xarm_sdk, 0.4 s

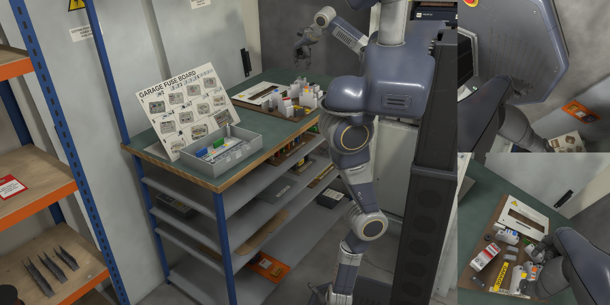R 451 -528 1091, 0 0 -100, 89 -46 0, 29, tips 16 16 125, 16 76 126, 6 44 73, -10 40 65, -21 39 59. L 171 92 432, 72 -58 -38, 49 5 87, 96, tips 15 12 123, 21 -106 124, 4 -106 125, -13 -107 122, -28 -104 102. Base. Camera -106 1014 1616, 47 -73 -50, -87 -49 -10
right.set_servo_cartesian([450.6, -528.4, 1090.9, -179.9, 0.0, 62.7])
right.set_gripper_position(253)
right.move_thumb(15.7, 16.3, 124.7)
right.move_index(15.8, 76.0, 125.5)
right.move_middle(6.1, 43.7, 73.2)
right.move_ring(-9.8, 40.5, 65.2)
right.move_little(-21.0, 39.4, 58.8)
left.set_servo_cartesian([170.8, 92.1, 432.5, 113.5, 19.0, 59.5])
left.set_gripper_position(850)
left.move_thumb(15.1, 12.0, 123.1)
left.move_index(21.1, -105.7, 124.2)
left.move_middle(4.0, -106.2, 125.3)
left.move_ring(-12.5, -106.9, 121.6)
left.move_little(-28.1, -104.4, 102.2)
base.move(0.0, 0.0, 0.0)

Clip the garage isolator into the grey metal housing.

right.set_servo_cartesian([507.8, -492.3, 1023.6, -180.0, 0.3, 51.9])
right.set_gripper_position(333)
right.move_thumb(14.7, 10.3, 124.7)
right.move_index(14.8, 83.0, 125.5)
right.move_middle(6.1, 43.7, 74.2)
right.move_ring(-9.8, 40.5, 66.2)
right.move_little(-21.0, 39.4, 59.8)
left.set_servo_cartesian([170.7, 92.1, 432.6, 113.3, 18.9, 59.4])
